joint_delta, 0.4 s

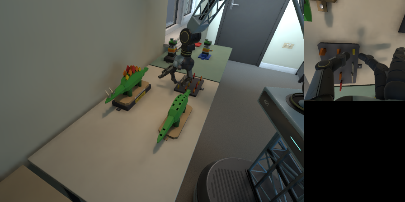R joints 37 32 -3 120 8 24 -27, 509 -365 59, 7 -3 -100, 93 -35 8, 23, tips 0 -25 176, 30 120 161, 0 22 178, -30 125 157. Torso joints 480. Base. Camera 586 510 569, 8 -79 -61, -99 -12 2

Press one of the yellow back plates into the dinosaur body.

R502509503501502489498480t500511497i500504496m500484495r500498502
